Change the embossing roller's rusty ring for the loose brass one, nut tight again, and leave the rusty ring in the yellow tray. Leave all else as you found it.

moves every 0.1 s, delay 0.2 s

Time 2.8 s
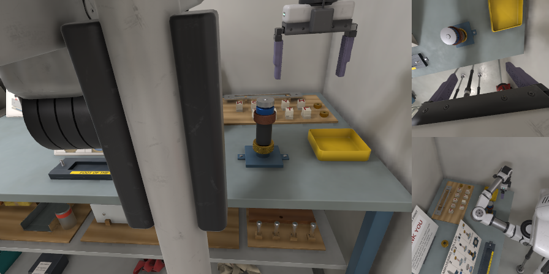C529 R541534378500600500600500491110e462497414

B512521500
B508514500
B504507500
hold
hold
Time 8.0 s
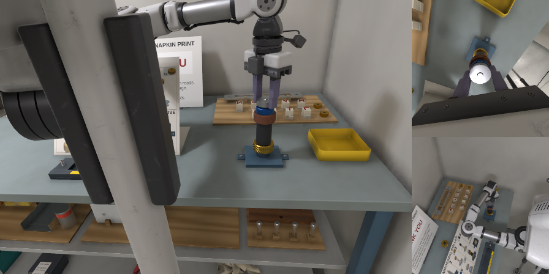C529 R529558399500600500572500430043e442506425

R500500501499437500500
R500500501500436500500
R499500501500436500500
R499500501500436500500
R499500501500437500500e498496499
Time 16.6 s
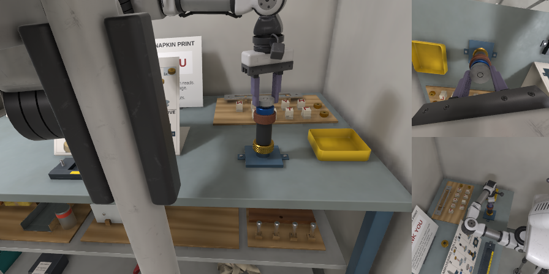C529 R529557400500600500411500454042e441494421

R500500500500497500500
hold
hold
hold
R500500500500525500500
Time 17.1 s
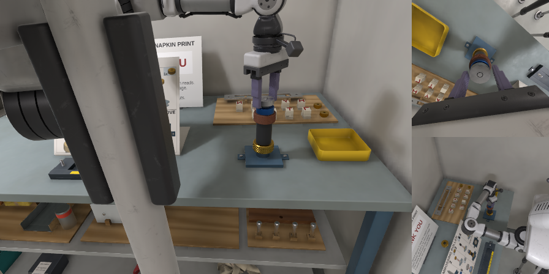C529 R529557400500600500424500435053e441496422

R500500500500550500500
R500500500500562500500
R500500500500563500500e502519505
R500500500500563500500
R501500500500563500500
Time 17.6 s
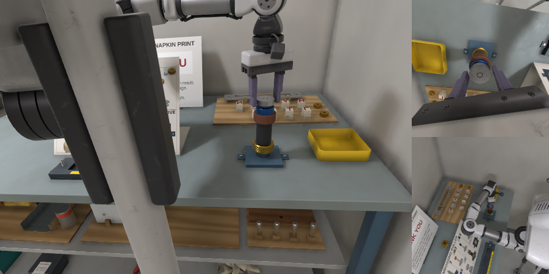C529 R529557400500600500400500495053e442502424

R500500500500563500500
R500500500501563500500
R500500500500563500500e503517503
R500500500500563500500
R500500500500563500500
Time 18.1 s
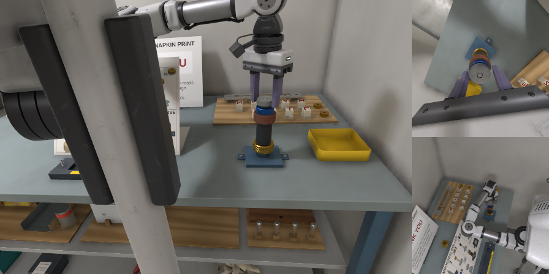C529 R529557400500600500452500588053e443510425

R500500500500563500500e500495499
R500500500500562500500
R500500500500562500500
R500501500500563500500e499504501
R500500500500563500500e499493499
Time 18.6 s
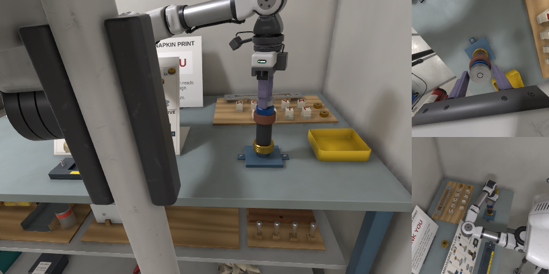C529 R529557400500600500557500582053e443513426

R500499500501563500500
R500500499500563500500
R500501500500563500500e500500500
R500501501500563500500e499494499
R500499500501563500500
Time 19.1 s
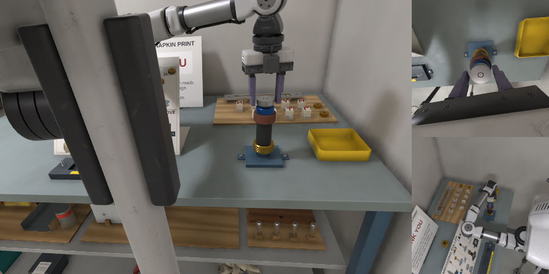C529 R529557399500600500599500484053e443513426

R500500500500563500500
R500500500500563500500e498498500
R500500500500559500460
R500499500501539500460
R500500500500518500460
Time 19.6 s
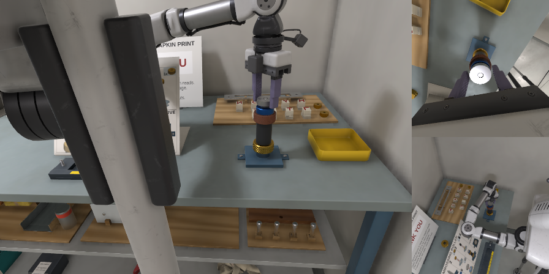C529 R529557400500600500529500404053e443512425

Re498498500
R500500500500501500460
R500500500500500500490
R500500500500500500490
R500500500500500500490
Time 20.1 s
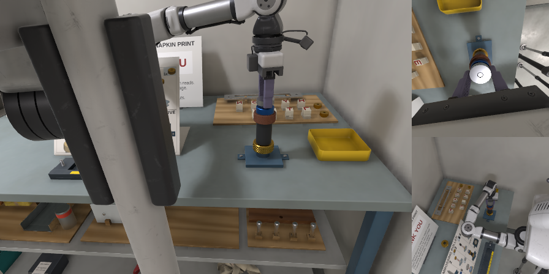C529 R529557399500600500504500400043e443512425

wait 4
R500500500500475500500
R500500500500450500500
R500500500500437500500
R500500500500437500500
R500500500500437500500
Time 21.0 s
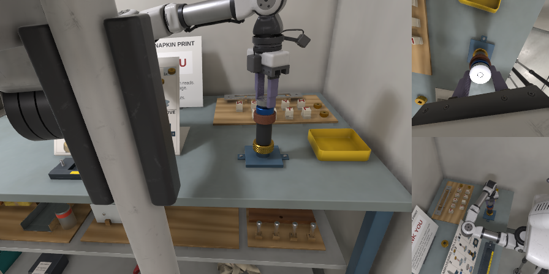C529 R529557399500600500556500417043e443508425

R500500501500437500500
R500500501499437500500
R499500501499436500500
R499500501500436500500
R499500501500437500500
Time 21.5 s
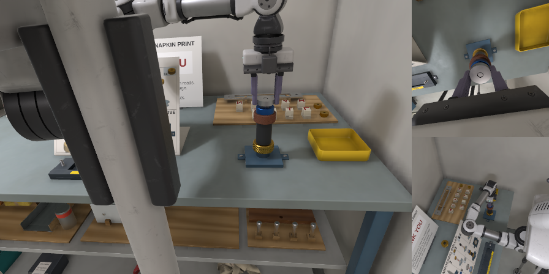C529 R529557399500600500599500514043e442500423

R499500500500437500500e499496499
R499500500500436500500
R499500500500436500500e499499500
R499500500500437500500e498502501
R499500500500437500500e499500500
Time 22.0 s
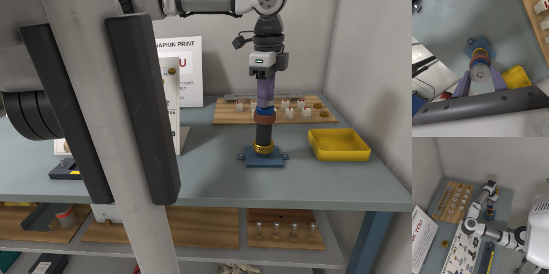C529 R529557399500600500530500595043e441495421

R499500500500437500500e499503501
R499500500500437500500
R499500500500437500500e499505502
R499500500500436500500
R499500500499436500500e499497499
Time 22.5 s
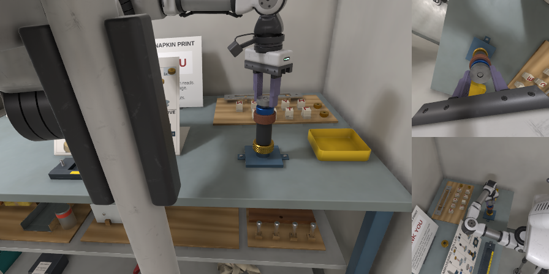C529 R529557400500600500427500569043e441496422

R499500500499437500500e499502501
R499500500500437500500e498502501
R499500500500437499500e498506502
R499500500500441499510
R500500500500461500500
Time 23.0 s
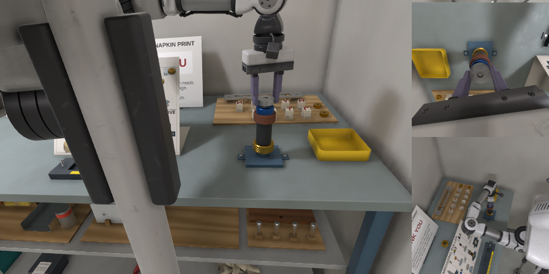C529 R529556400500600500407500464043e441496422

hold
R500500500500497499500
hold
hold
hold
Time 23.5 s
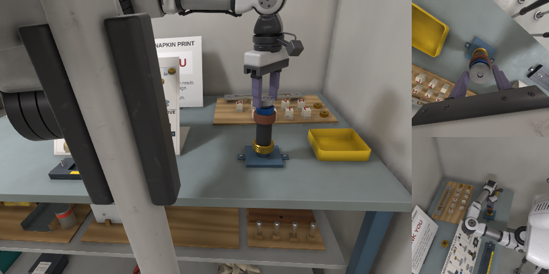C529 R529556400500600500424500434053e441494421

hold
R500500500500525500500e501512504
R500500500500550500500
R500501500500562500500
R500500500501563500500
R500500499501563500500
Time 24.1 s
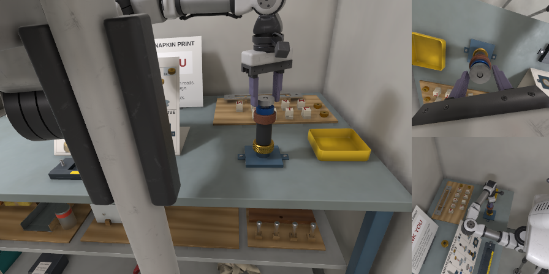C529 R529557400500600500401500484053e441500423

R500500500500563500500
R500500500500563500500e503519504
R500500500500563500500
R500500500501563500500
R500500500501563500500
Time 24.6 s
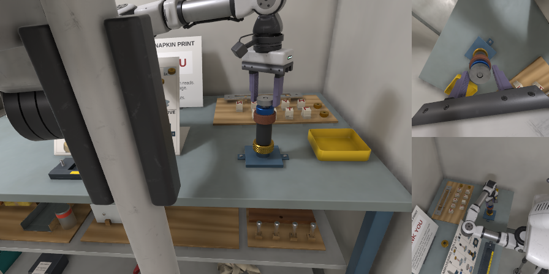C529 R529557400500600500443500582053e442509425

R500500500500563500500
R500500500500563500500e499499500
R500500500500562500500
R500500500501562500500
R500500500500563500500e501502500
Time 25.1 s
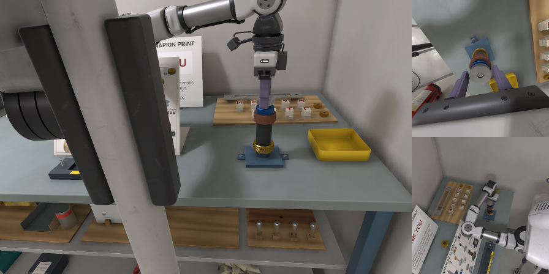C529 R529556400500600500548500588053e443511425

R500500500500563500500e499494499
R500500500500563500500
R500500500501563500500
R500500500501563500500e500499500
R500500500501563500500e499493499
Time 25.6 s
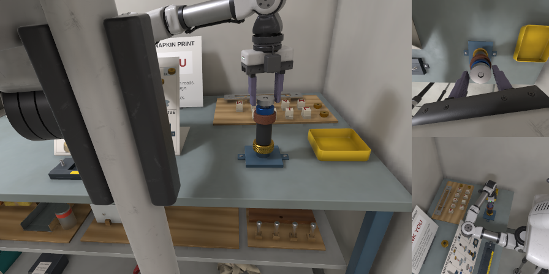C529 R529557399500600500600500495053e443513426

R500500500500563501500
R500501500500563501500
R500500501500563500500e498498500
R500500500500559500460e499493499
R500499500501539500460
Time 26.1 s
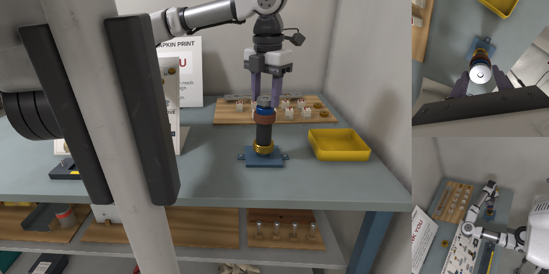C529 R529557400500600500539500408053e443513426

R500500499500518500460
R500500500500505500460
R500500500500501500490
R500500500500500500490
R500500500500500500490
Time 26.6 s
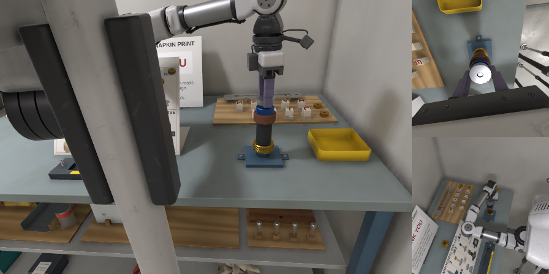C529 R529557399500600500504500400043e443512425

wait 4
R500500500500475500500
R500500500500450500500
R500500500500437500500
R500500500500437500500
R500500500500437500500
R500500501500437500500
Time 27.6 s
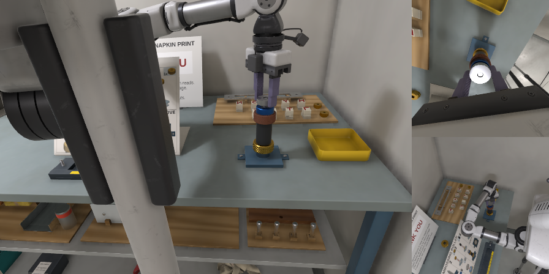C529 R529556399500600500565500424043e443506424

R500500501500437500500
R500500501500436500500
R499500501500436500500
R499500501500437500500
R499500501500437499500e498497499
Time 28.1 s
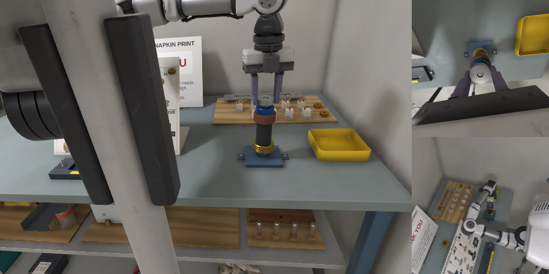C529 R529556399499600500599500514043e442500423

R499500501500437499500
R499500500500436500500e499503501
R499500500500436500500e499501500
R499500500500437500500e499502501
R499500500500437500500e499501501
